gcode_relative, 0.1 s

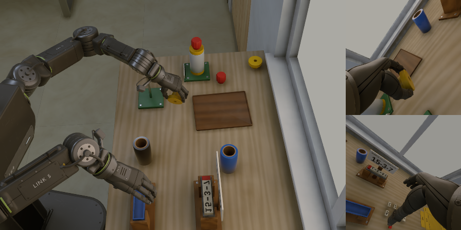R 557 -114 305, 0 0 -100, 100 0 0, 81, tips 13 -10 103, 18 89 104, 3 90 105, -11 90 102, -24 88 86. L 536 371 99, 0 11 -99, -100 -3 0, 47, tips 12 -14 104, 20 -75 107, 6 -72 106, -9 -36 47, -18 -35 43. Base. Camera 827 -567 1239, -19 59 -78, 97 22 -7

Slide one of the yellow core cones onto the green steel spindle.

T2 G91 G1 X0.5 Y3.6 Z-4.7 A3.5 B-0.1 C-1.8 S32.0
T2 M100 (thumb) 1.4 -0.8 0.0
